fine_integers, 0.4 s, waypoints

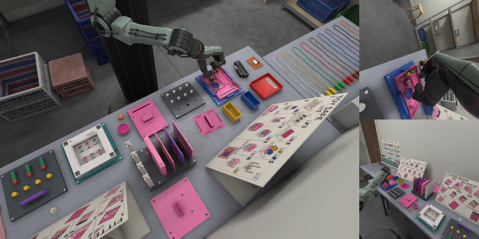R 257 371 65, 38 32 -87, -66 75 -1, 7, tips 22 37 129, 24 75 131, 8 52 90, -13 49 79. Base. Camera 803 97 770, -44 10 -89, 19 98 1
25713,37113,6489,-9357,24731,2385,710,2187,3749,12860,2416,7506,13091,764,5233,8954,-1325,4868,7938,0,0,0

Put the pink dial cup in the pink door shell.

28569,34183,6436,-7854,25568,1810,2531,2231,2402,12966,2231,8895,13089,739,5241,8910,-1327,4861,7902,0,0,0
